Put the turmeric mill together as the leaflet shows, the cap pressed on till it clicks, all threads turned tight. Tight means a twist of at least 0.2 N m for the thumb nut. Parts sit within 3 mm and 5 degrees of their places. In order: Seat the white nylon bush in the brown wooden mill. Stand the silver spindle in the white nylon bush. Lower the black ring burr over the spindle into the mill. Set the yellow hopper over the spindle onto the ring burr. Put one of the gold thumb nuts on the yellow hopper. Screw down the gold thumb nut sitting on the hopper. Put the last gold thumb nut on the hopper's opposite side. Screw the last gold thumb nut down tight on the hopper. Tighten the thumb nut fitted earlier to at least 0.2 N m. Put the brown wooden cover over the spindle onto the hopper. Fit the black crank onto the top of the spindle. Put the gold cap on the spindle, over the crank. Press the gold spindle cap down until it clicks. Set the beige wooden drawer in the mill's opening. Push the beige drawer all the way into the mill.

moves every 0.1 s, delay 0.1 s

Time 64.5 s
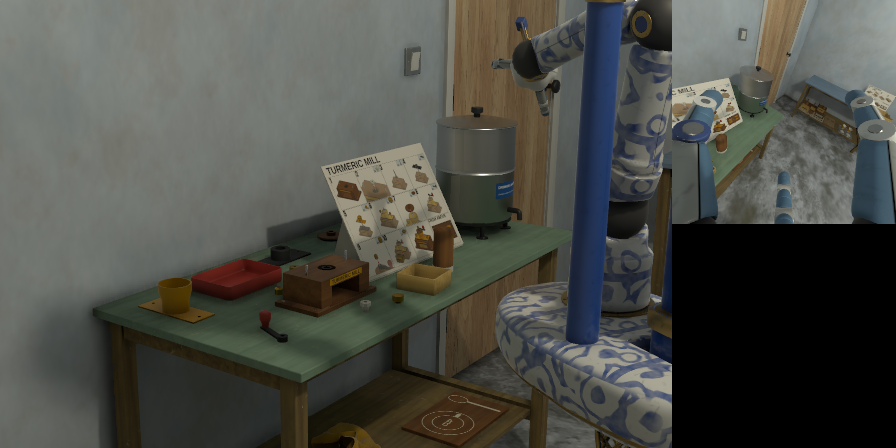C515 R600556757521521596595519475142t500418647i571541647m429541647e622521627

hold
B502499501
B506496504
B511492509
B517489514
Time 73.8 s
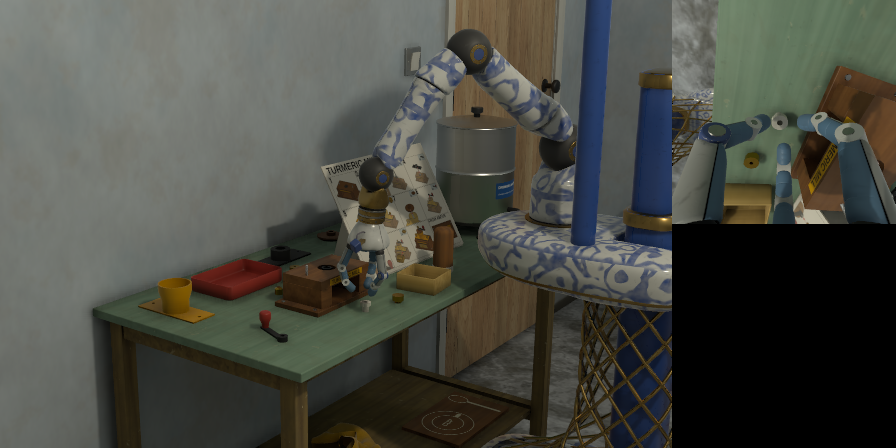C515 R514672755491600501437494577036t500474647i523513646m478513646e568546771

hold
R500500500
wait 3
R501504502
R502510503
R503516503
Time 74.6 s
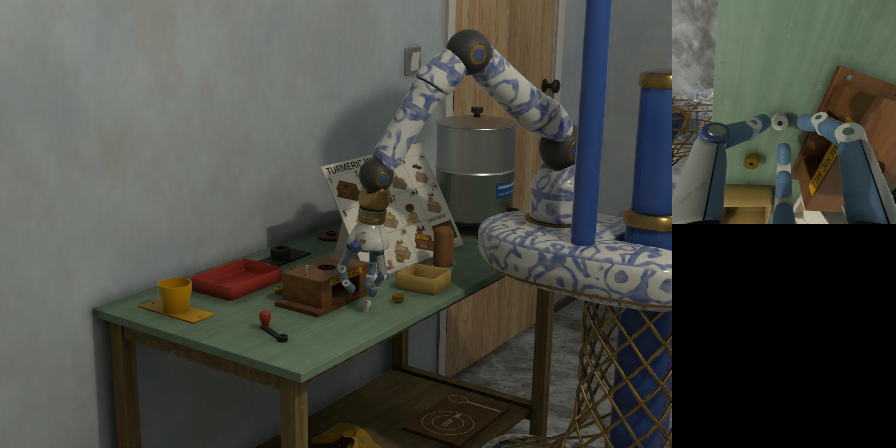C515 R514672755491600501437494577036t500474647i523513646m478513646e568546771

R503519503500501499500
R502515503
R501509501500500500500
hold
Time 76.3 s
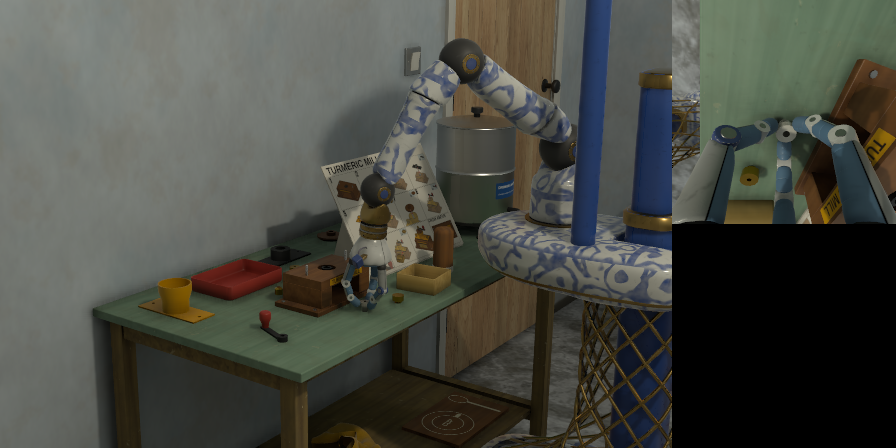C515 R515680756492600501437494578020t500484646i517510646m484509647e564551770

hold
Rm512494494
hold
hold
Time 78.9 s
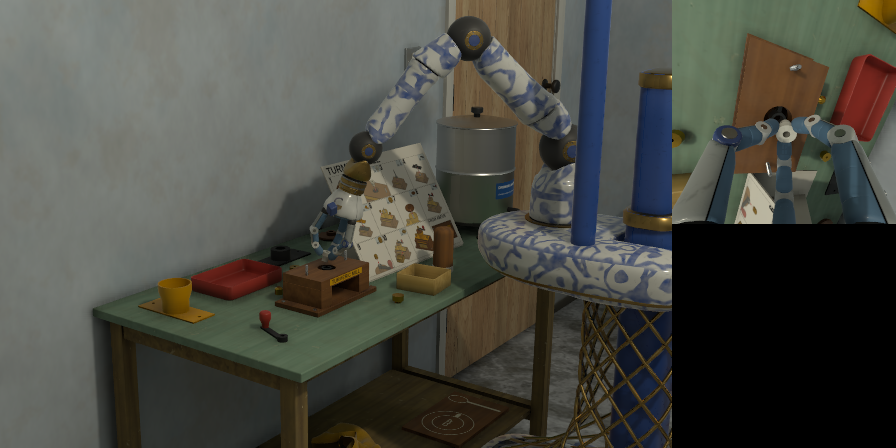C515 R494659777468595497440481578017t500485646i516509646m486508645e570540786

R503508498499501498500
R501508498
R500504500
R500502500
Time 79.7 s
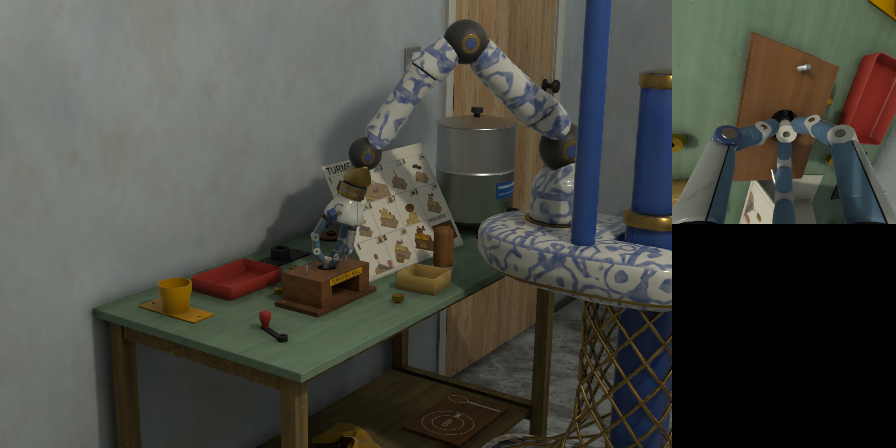C515 R495662777469595497440483578017t500485646i516509646m486508645e568542786

R501500501500500499500
R500501500500500495500
R498501500501500491500
R497502500502500489500e489512503
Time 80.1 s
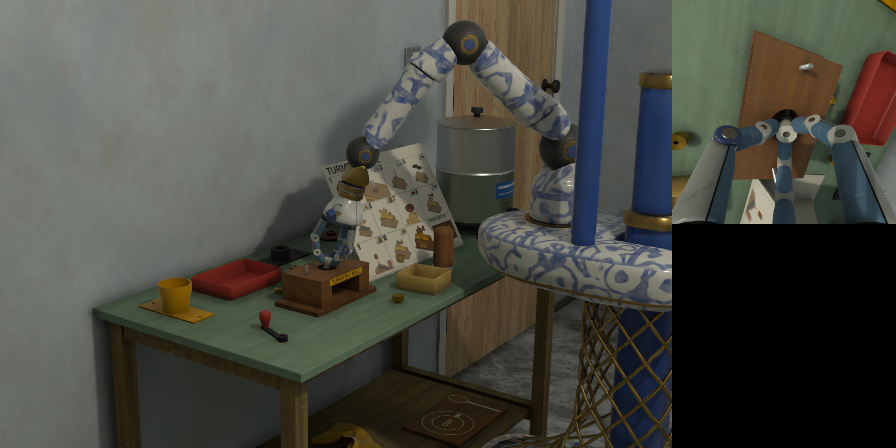C515 R495662777474596497439486578017t500486646i516509646m486509645e567542786

R497502499502500488500
R497502500501500489500
R497503500501500491500
R498503500
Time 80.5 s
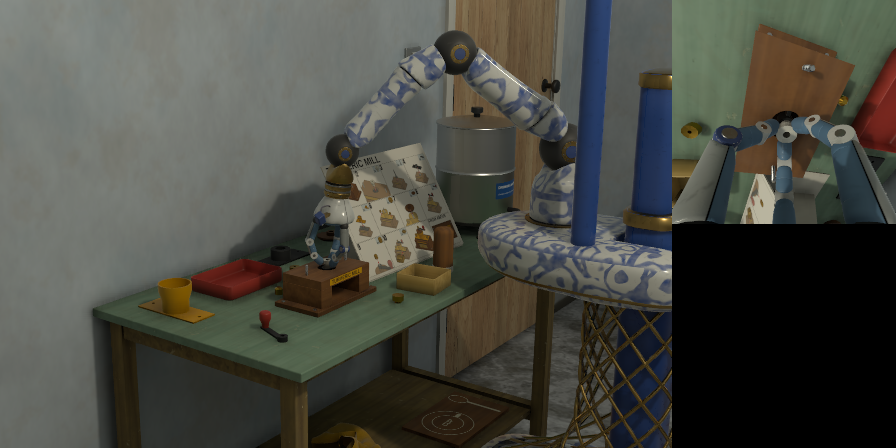C515 R494663777490600499438494578017t500486646i516509646m486509645e562548787

R499503500500500498500
hold
R500502500
Rt500508496i488493494m511495495
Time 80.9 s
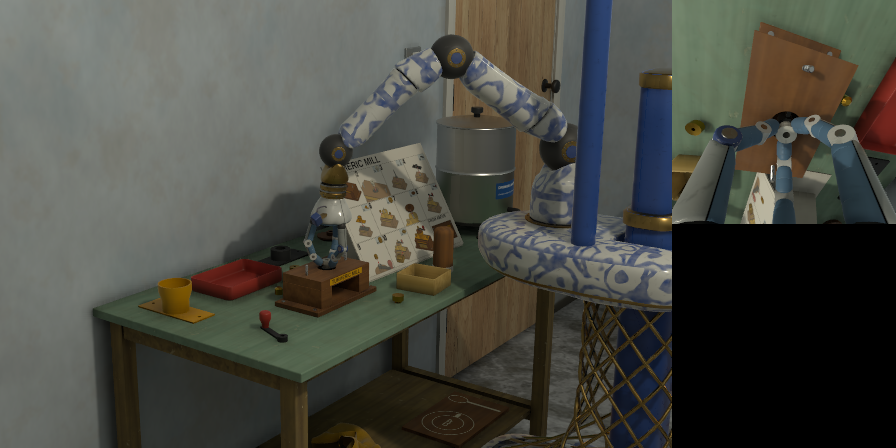C515 R494663777493600500438496578017t500486646i516509646m486509645e561550787

Rt500503499i496498499m504498499
Rt500499500i501500500m499500500
Rt500499500i501500500m499501500
Rt500498500i501501500m499501500
Rt500498500i501501500m498501500
Rt500497500i502502500m497502500
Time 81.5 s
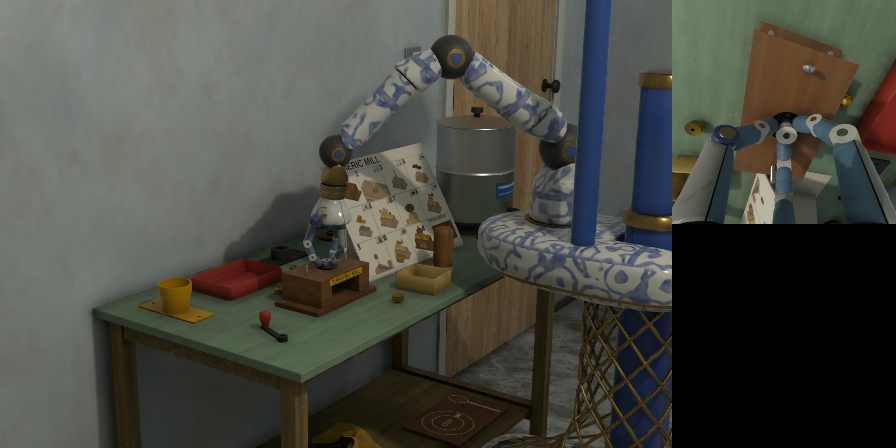C515 R494664777493600500438496578022t500483646i518510646m484509646e561550787

Rm498501500
Rt500497500i501501500
Rt500497500m499501500
R500499500
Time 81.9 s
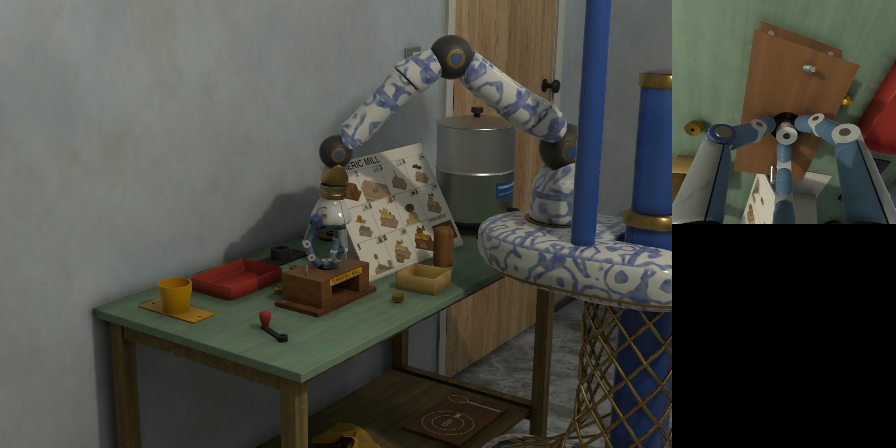C515 R494664777493600500438496578027t500480646i520512646m482511646e561550787

R498492501500500496500t500498500
R497486502501500493500t500502501i499499501m501499501
R497488501501501495500t500504501i497498501m503498501
R499493500t500504500i496498500
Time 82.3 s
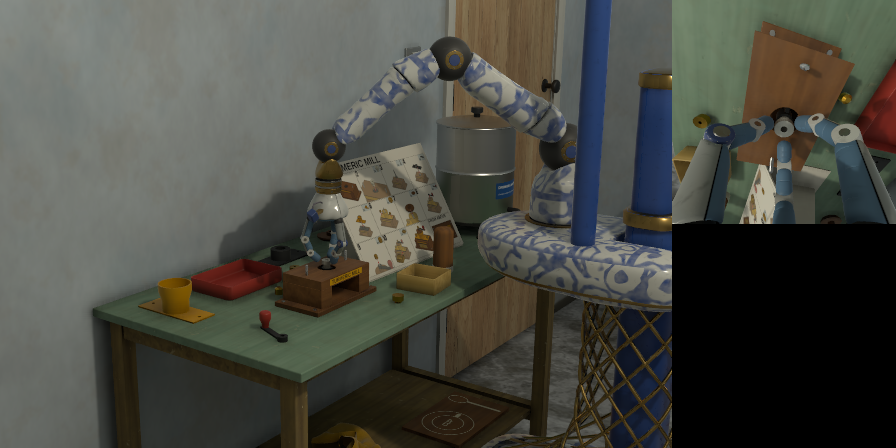C515 R493660777499600500438499578028t500479647i519511647m481511646e560551788

R500497500t500505498i493496497m506496497
Rt500501500i498499500m501499500
Rt500502500i498499500m502499500
Rt500503501i498499501m502499501
Rt500505500i496498500m504498500
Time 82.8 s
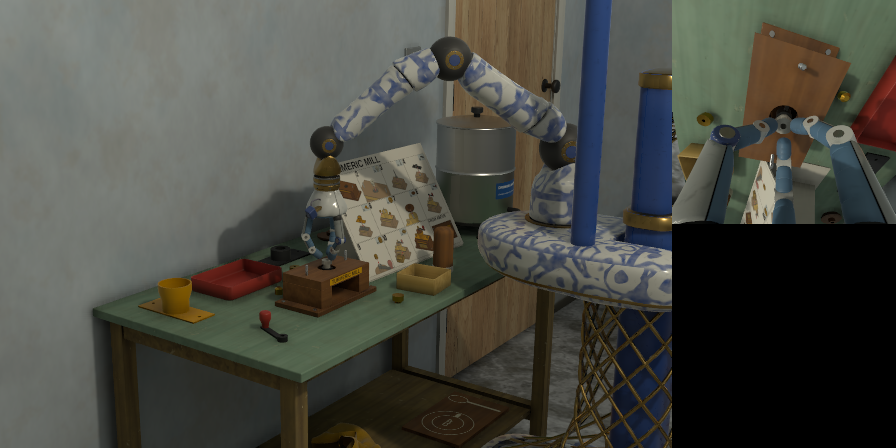C515 R493659777500600501438500579018t500483646i515509646m485509646e560551787

Rt500505500i496498500m504498500
Rt500505500i496497500m504498500
Rt500505500i496497500m504498500
Rt500505500i496497500m504497500
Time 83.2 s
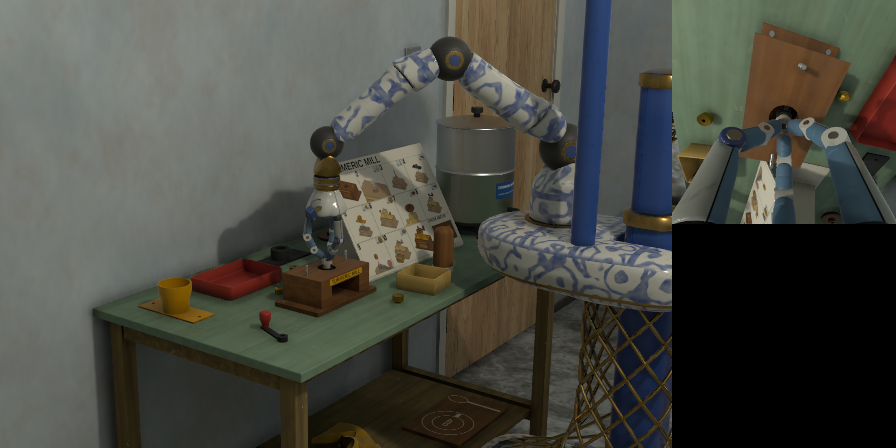C515 R493659777500600501438500579008t500489647i511506647m489506647e560551787

Rt500505500i496498500m504497500
Rt500504500i495498500m504497500
R500504500t500503498i496498498m503498498
R500509500t500506497i494496496m506496496
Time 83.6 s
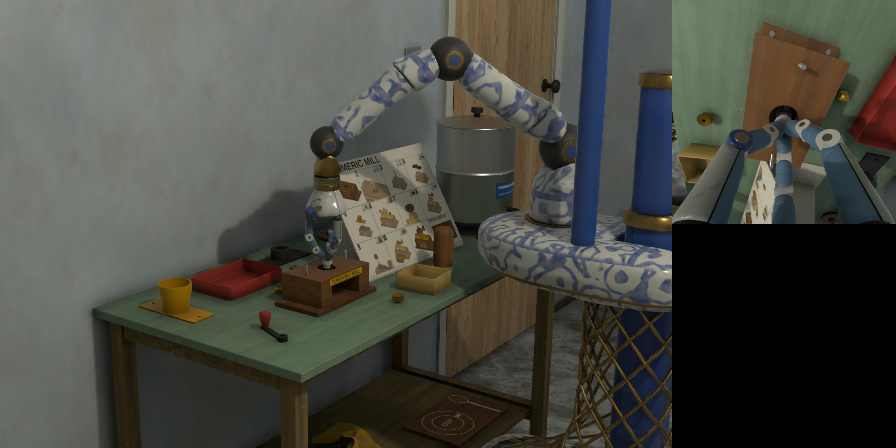C515 R493659777500600501438500579000t500493648i507505648m493505648e560551787

R501513500
R501517501t500518490i479487485m521488485
R501519501t500529479i466480468m534480468
R501520501t500535471i460476455m540476455
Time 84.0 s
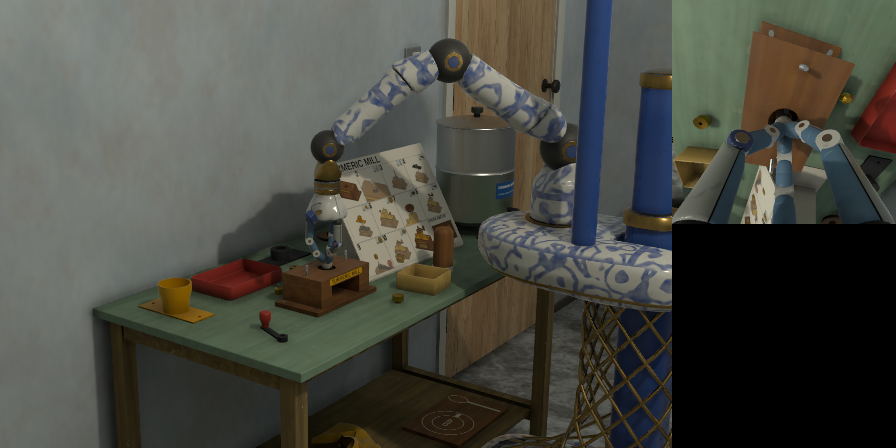C515 R493662777500600500438499579000t500495646i506505646m494504646e559553787

R501519501i461476457m539476457
Rt500531475i463477460m537477460
Ri463476460
Rt500532474i462476458m538476458
Rt500533473i462476457m538476457
hold
R501517501
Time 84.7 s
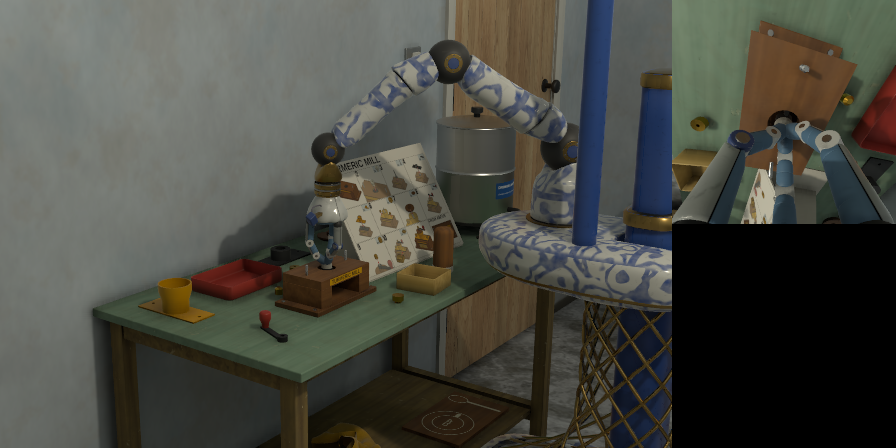C515 R493662777499600500438499579000t500497645i505505645m495505645e558553787

R501510501
R501499501
R501482505500500500500
R502463511500500502500t500532474i462476458m538476458
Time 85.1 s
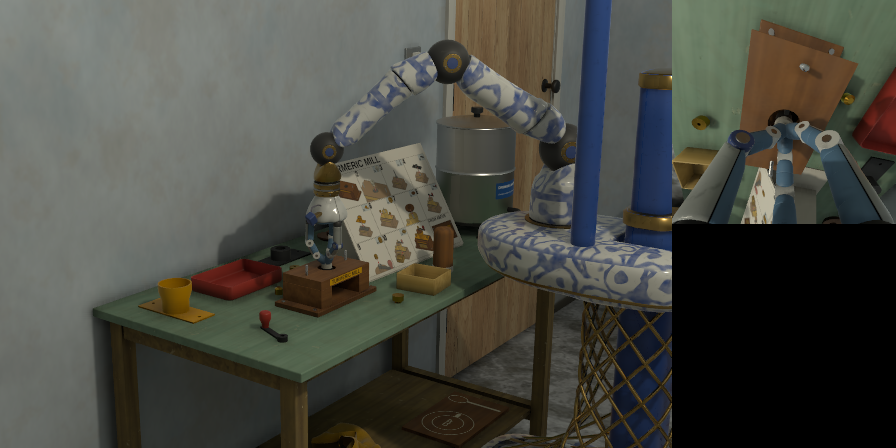C515 R493661777500600500438500579000t500497645i505505645m495504645e559553787

R504455520501500504500t500522483i471482472m529482472
R504457528501500506500t500499496i495495493m506495493
R504460534501499508500t500482501i514506501m487506501
R506462538501500509500t500482501i515508501m485508501
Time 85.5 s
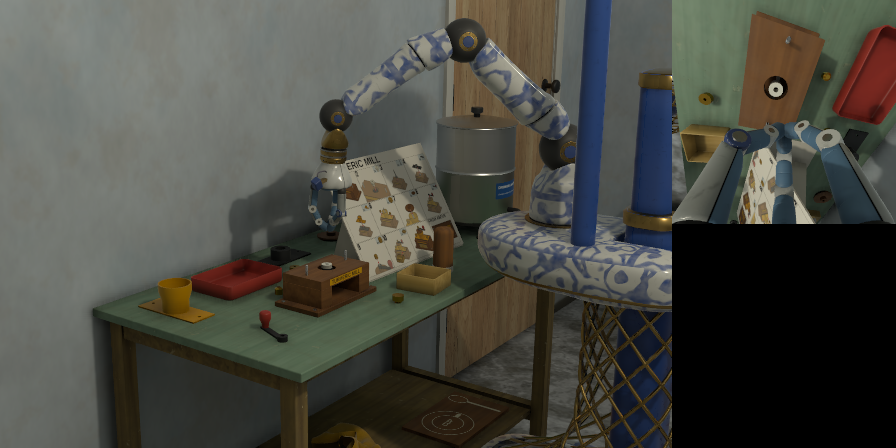C515 R494643787492600501438494578000t500493645i506503644m494503644e568542791

R506465539501500509500
R506467539502500509500t500494501
R507469541502500509500i503502501m497502501
R508470543503500509500
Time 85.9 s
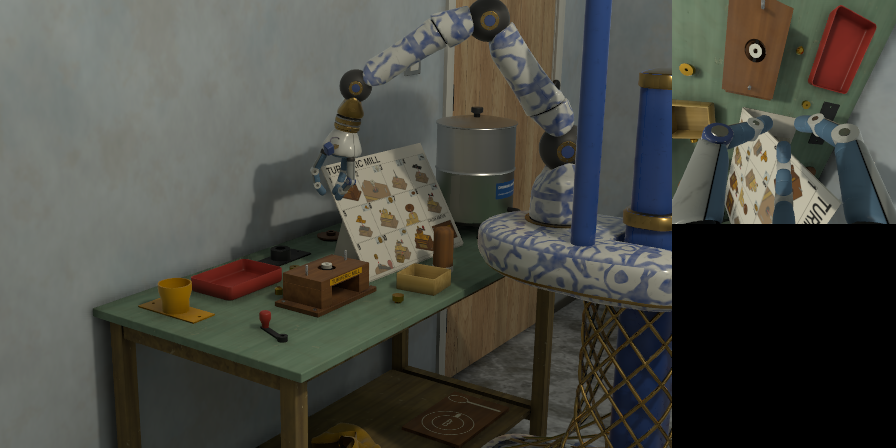C515 R497627804478597503439483578030t500476647i520511646m480511646e581531798

R507473544503500508500
R507475544503500506500
R508477546503500504500
R508479547504500502500
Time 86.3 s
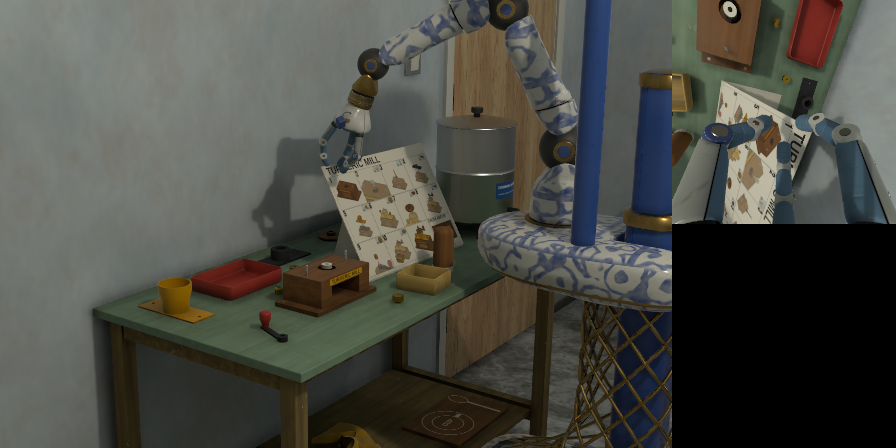C515 R500615824467594507442474577032t500476647i521512647m479512647e593525803

R508482547504501501500
R508486548504501500500
R509490551504501499500
R508493551504501498500
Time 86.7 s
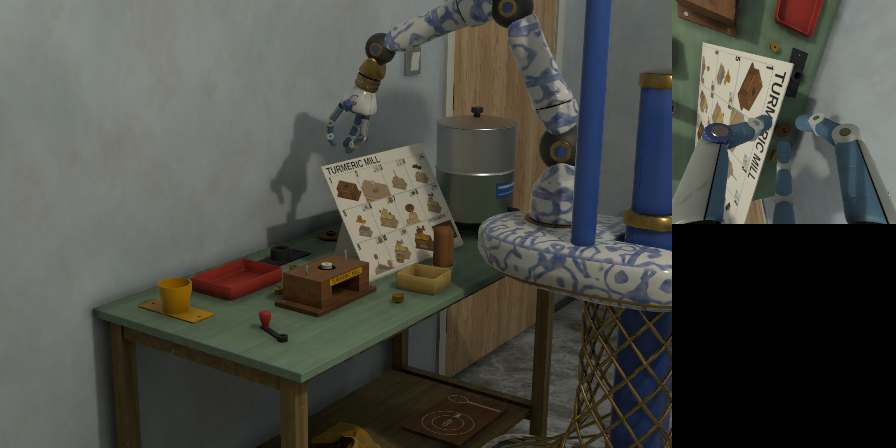C515 R503608846466593512443469576032t500476647i521512647m479512647e596524807

R508497550504500498500
R508501551505500499500
R508505551504501498500
R508509550504501497500
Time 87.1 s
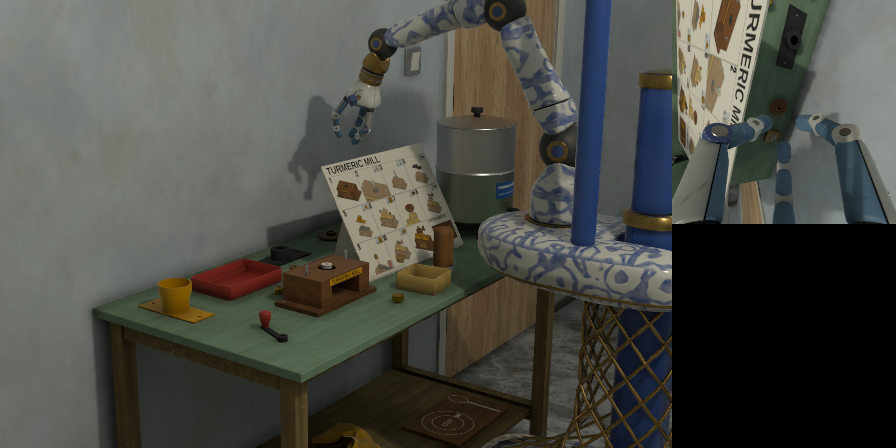C515 R507607868468593518442466574032t500476647i521512647m479512647e594527814

R507512550504501497500
R507515549503501497500
R506518548502501496500
R505520547502500497500
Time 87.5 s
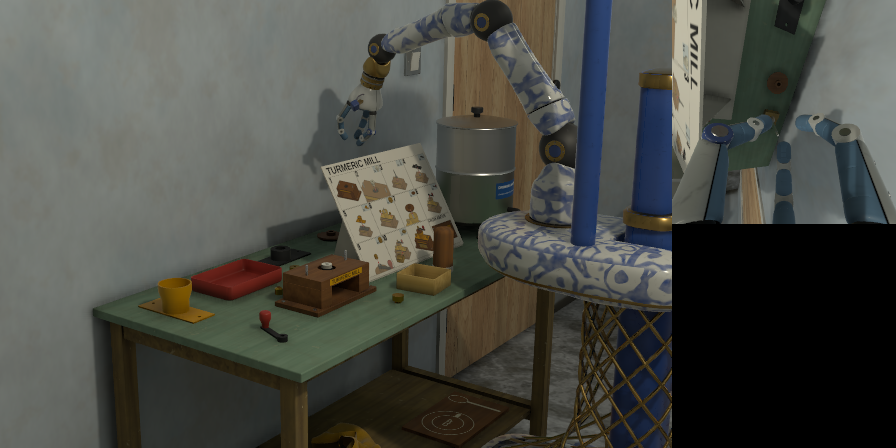C515 R510613890474594522441466574032t500476647i521512647m479512647e588533824

R505522547503500497500
R505524546
R504527545502500499500
R504529543502500499500
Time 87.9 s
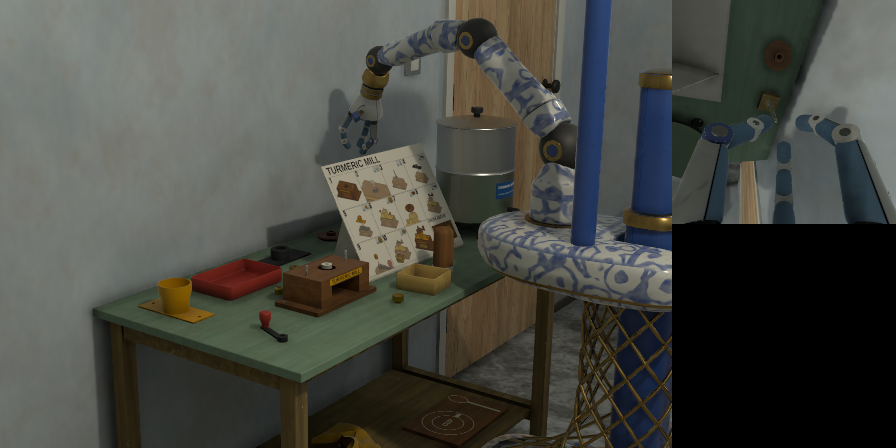C515 R513623911478594524440467573032t500476647i521512647m479512647e582544837

R504531541
R503533538
R502534530
R501531520502500501500
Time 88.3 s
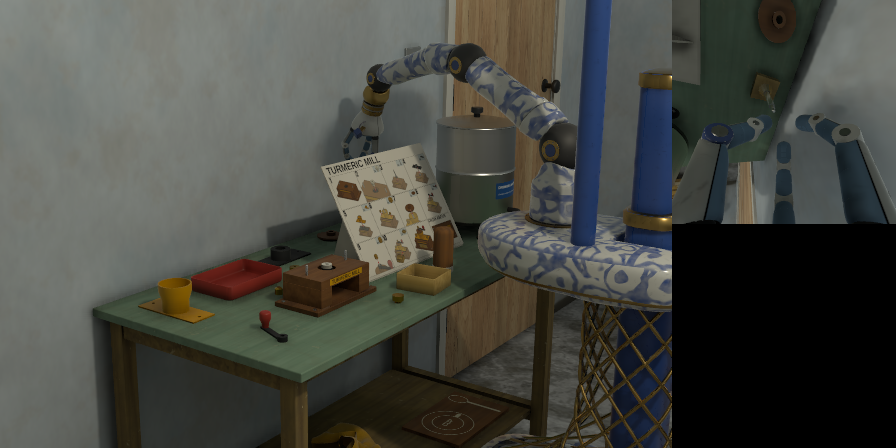C515 R515637928479595525440468573032t500476647i521512647m479512647e578560850

R500523510
R500514503
R499507500
hold
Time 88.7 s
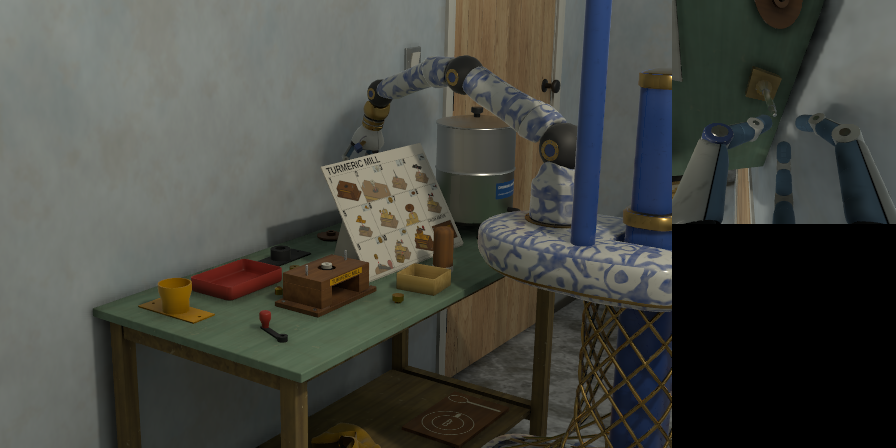C515 R515646932478594526440466572032t500476647i521512647m479512647e577568854

hold
hold
hold
R501505500
R502511500
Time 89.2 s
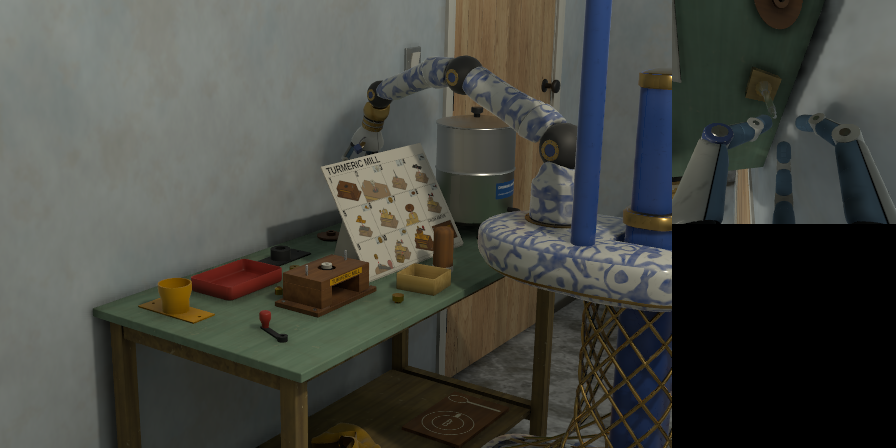C515 R515647932478594526440466572032t500476647i521512647m479512647e577568854

R502519499
R501525499
R501530500
R500531500
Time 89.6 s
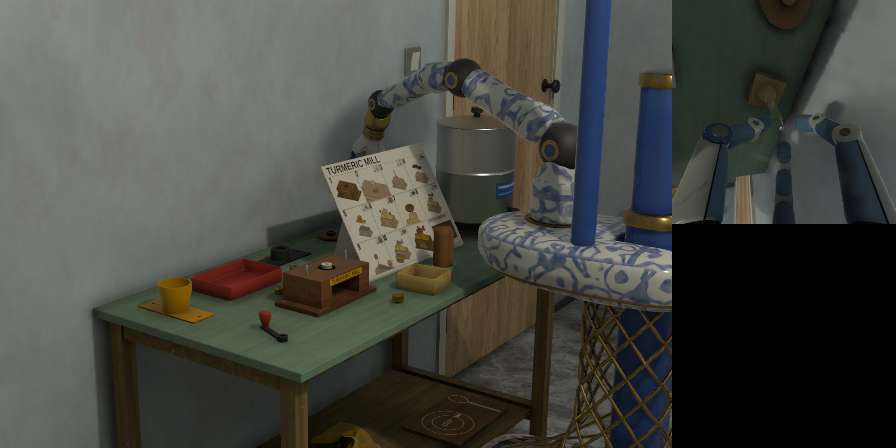C515 R515654932478594526440466572032t500476647i521512647m479512647e577570855

R500528500
R500524499
R500516500
R500510500
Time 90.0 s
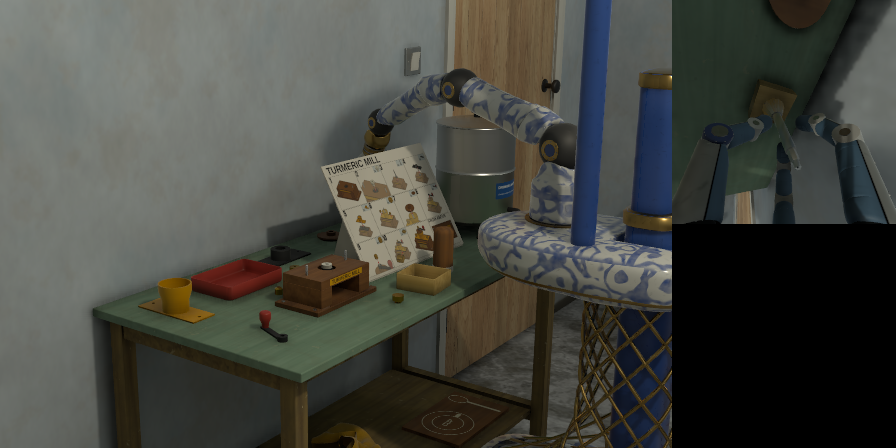C515 R515667932478594526440466572032t500476647i521512647m479512647e575576857

hold
hold
Rt500503500i497498500m503499500
Rt500506500i495497500m505497500
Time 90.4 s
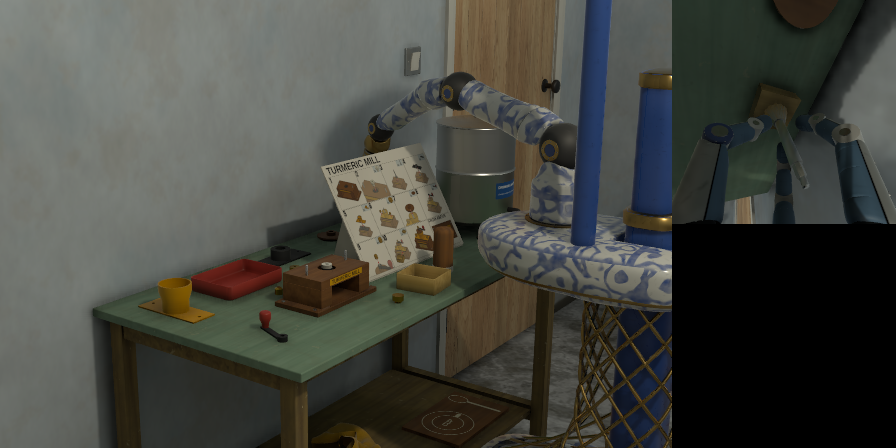C515 R515669932478594526440466572032t500476647i521512647m479512647e575578857

hold
Rt500505500i495497500m505497500
Rt500505500i495497500m505497500
Rt500505500i495497500m505497500
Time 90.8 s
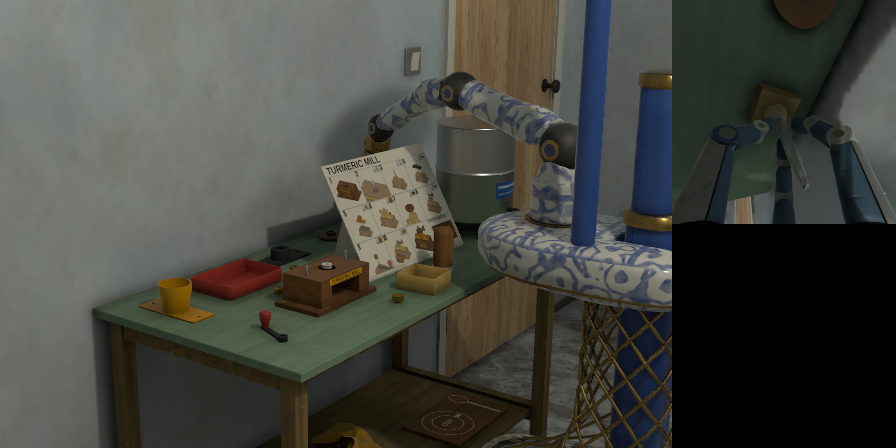C515 R515669932478594526440466572019t500483647i515509647m485509647e575578857

Rt500505500i495497500m505497500
Rt500505500i495497500m505497500
Rt500500499i495497499m501499499
Rt500504497i494497496m507496496
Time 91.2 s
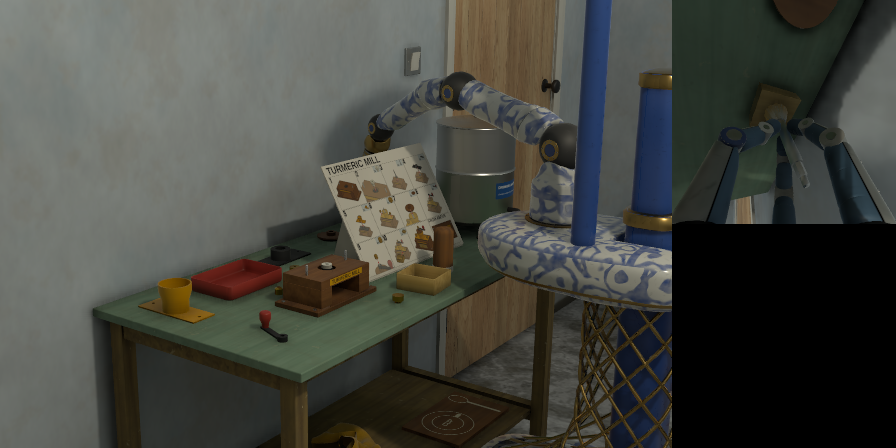C515 R515669932478594526440466572010t500487648i511506648m488507648e575578857

Rt500511494i487493491m514492491
Rt500513494i486492490m517491490
hold
Ri487492492
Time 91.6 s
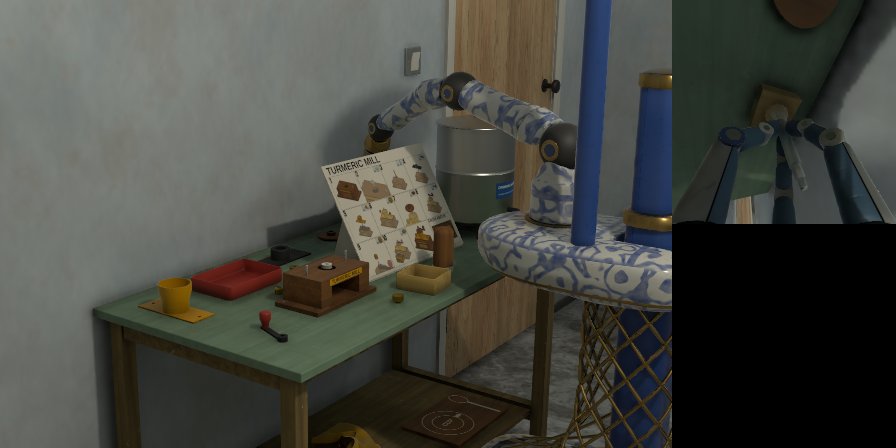C515 R515669932478594526440466572007t500488646i509505646m489506647e575578857

hold
hold
R500491500
R500480499
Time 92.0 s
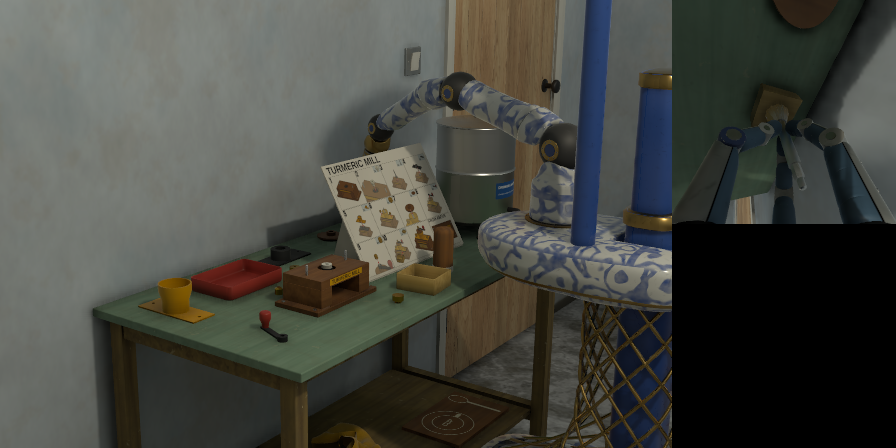C515 R515669932478594526440466572007t500488646i509505646m490506647e575578857

R499467496500499499500
R496458491500498499500
R492454483500496500500t500513493i484492490m517490489
R490455475500495500500t500514493i482491489m519489488
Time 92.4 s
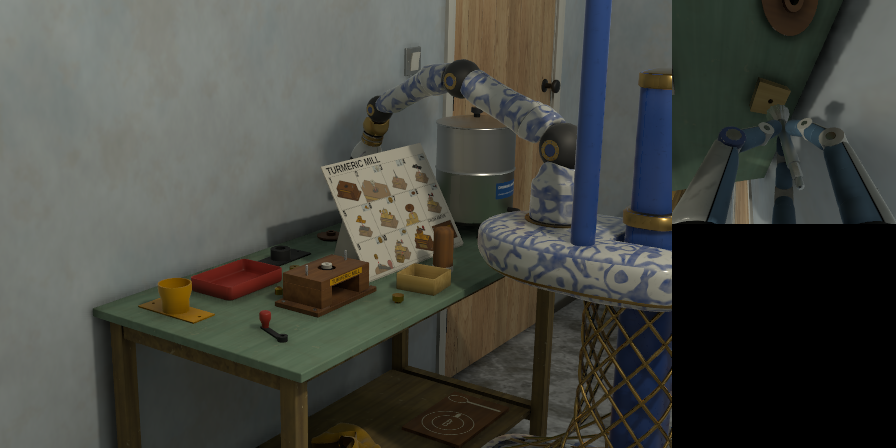C515 R514654929478594526438466571007t500488646i509505646m490506647e576570854

R489457470500494500500t500516492i481490487m521488486
R488459467500493500500
R489461465500492500500
R489463463500492499500
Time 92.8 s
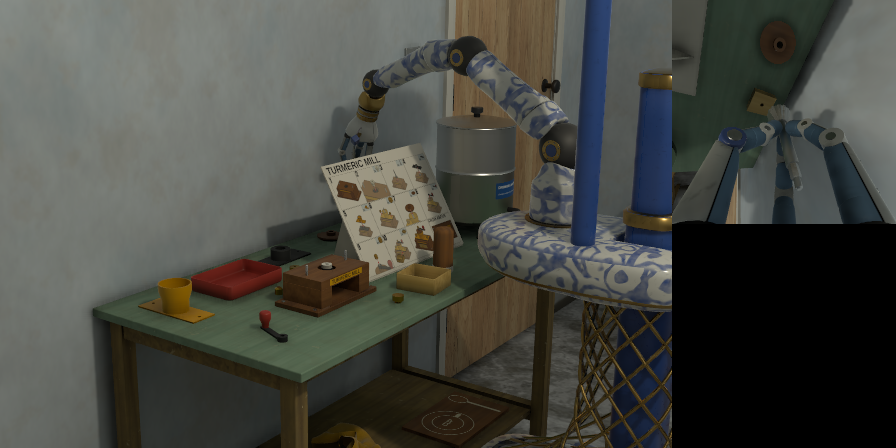C515 R509635916475594524431465564006t500489646i509505646m490506647e578555845

R489463461500492500500
R490465461501492500500
R491467460501491500500
R492468458501490500500
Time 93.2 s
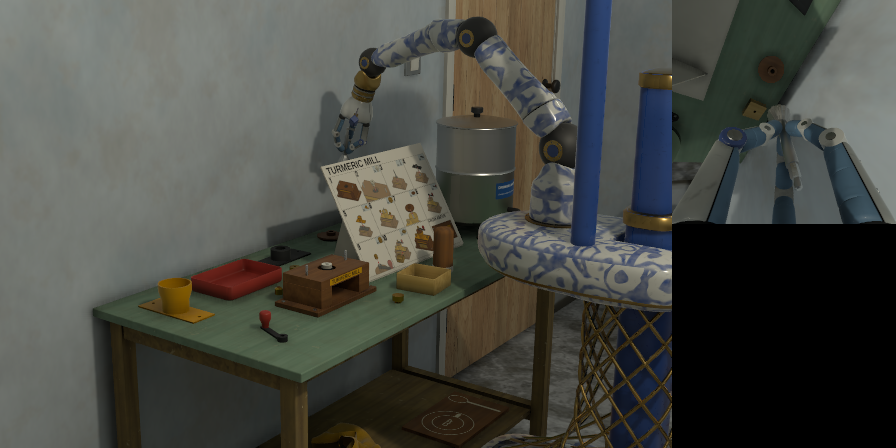C515 R504620898472593522424464554006t500489646i509505646m490506647e581543835

R494469457501490500500
R494470455500490500500
R495474455500490499500
R495476454500490499500
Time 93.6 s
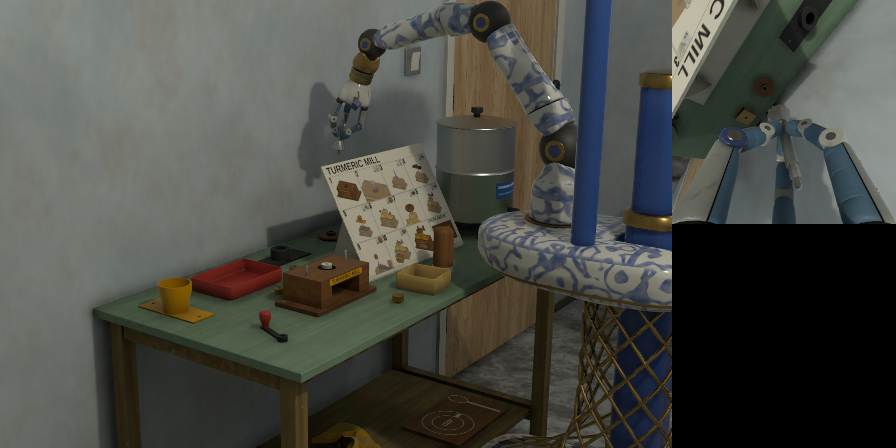C515 R501607879469593519417463541006t500489646i509505646m490506647e587534824

R496478452500490499500
R498481450500489499500
R498486449500489499500
R499490448499489499500
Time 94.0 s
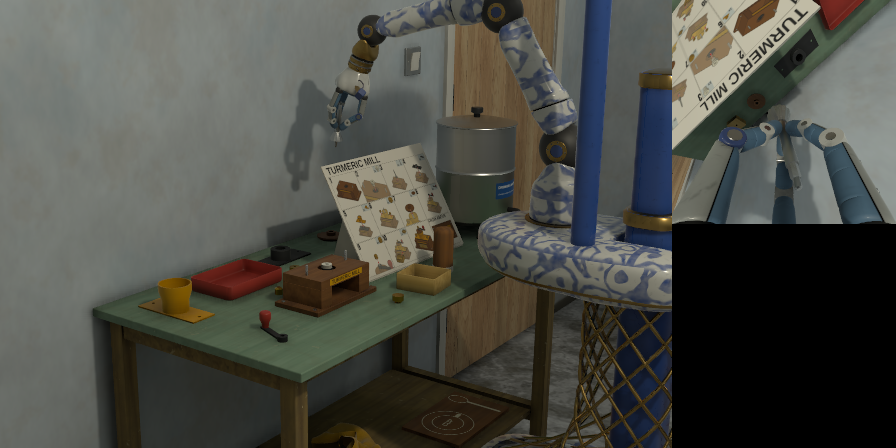C515 R499598857467593515411464527006t500489646i509505646m490506647e592528815

R500496448499489499500
R500501448499490499500
R499506448499490499500
R499511448498489499500
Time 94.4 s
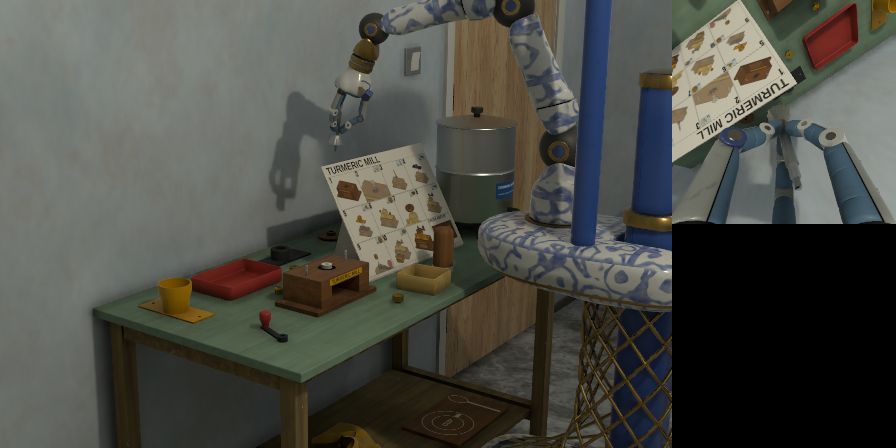C515 R499597834466594509407465512006t500489646i509505646m490506647e597524808

R499516450498489499500
R499520452498490499500
R498525453498491499500
R497528455498491499500
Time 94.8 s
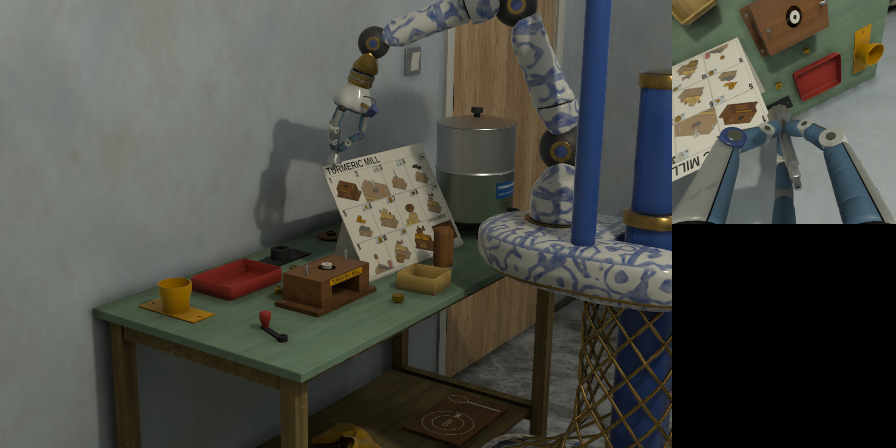C515 R499605812467594502406467498006t500489646i509505646m490506647e597523804

R496530458498491499500
R495532461498491500500
R495535462498492500500
R495538464499493500500
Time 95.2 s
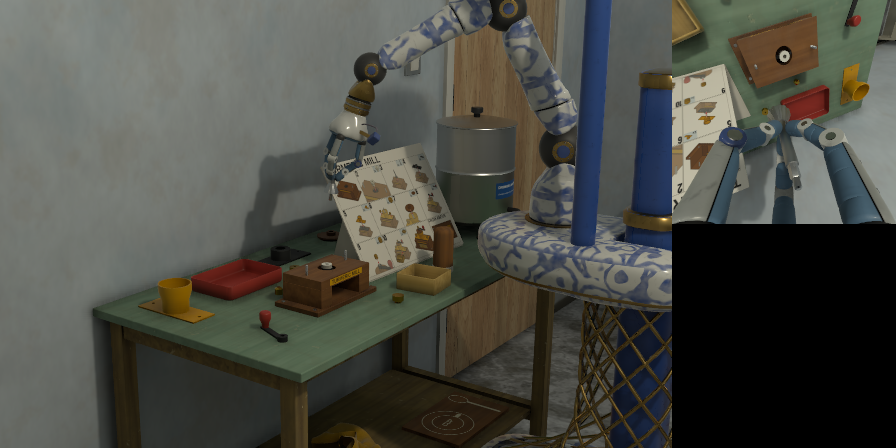C515 R497619793468595496406468486006t500489646i509505646m490506647e591525802

R494540467499493501500
R494542471499493501500
R496540479499495501500
R497536487500497501500
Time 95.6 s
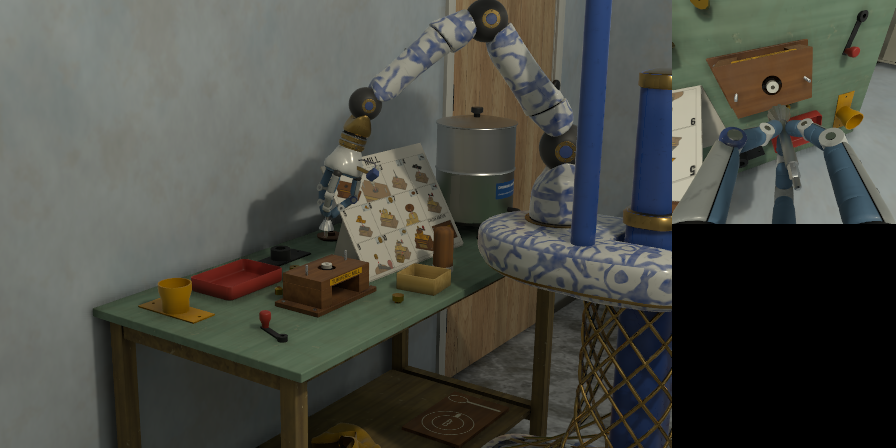C515 R494637779468594491408467477006t500489646i509505646m490506647e581531799

R498525495
R500515499
R501507501
hold
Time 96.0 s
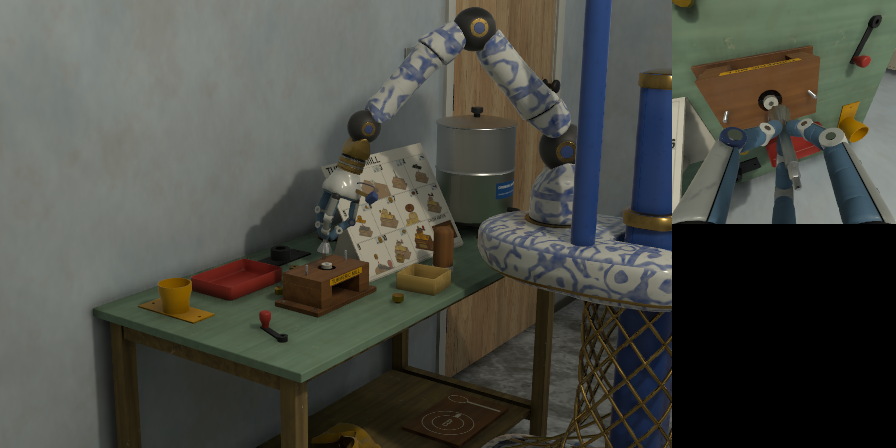C515 R493648777468594491409467476006t500489646i509505646m490506647e574536798

hold
hold
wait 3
R499501499503497494500
R498502498505495489500
